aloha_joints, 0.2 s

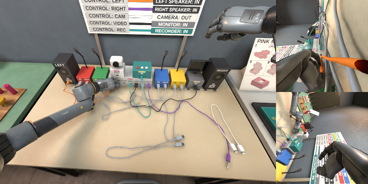R joints 30 126 -36 124 10 18 53, 554 -268 394, 73 -2 -69, 27 93 26, 11, tips 16 27 123, 25 65 125, 6 44 74, -13 41 67. L joints 29 49 -56 82 5 9 -10, 682 157 31, 84 -8 -53, -5 97 -22, 5, tips 15 -30 106, 25 -57 110, 6 -45 63, -14 -43 57. Torso joints 630. Base. Head 0 50. Camera 127 0 600, 64 0 -77, 0 -100 0
[0.501, 0.860, -0.969, 1.436, 0.092, 0.162, -0.170, 0.05, 0.015, -0.030, 0.106, 0.025, -0.057, 0.110, 0.006, -0.045, 0.063, -0.014, -0.043, 0.057, 0.516, 2.192, -0.622, 2.160, 0.177, 0.306, 0.933, 0.11, 0.016, 0.027, 0.123, 0.025, 0.065, 0.125, 0.006, 0.044, 0.074, -0.013, 0.041, 0.067, 0.630, 0.000, 0.000, 0.000, -0.001, 0.874]

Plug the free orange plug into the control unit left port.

[0.506, 0.860, -0.972, 1.434, 0.093, 0.162, -0.168, 0.12, 0.016, -0.025, 0.107, 0.025, -0.063, 0.109, 0.006, -0.044, 0.067, -0.014, -0.043, 0.060, 0.513, 2.191, -0.619, 2.158, 0.176, 0.306, 0.933, 0.11, 0.017, 0.027, 0.123, 0.025, 0.065, 0.125, 0.006, 0.044, 0.074, -0.013, 0.041, 0.066, 0.630, 0.000, 0.000, 0.000, -0.001, 0.874]
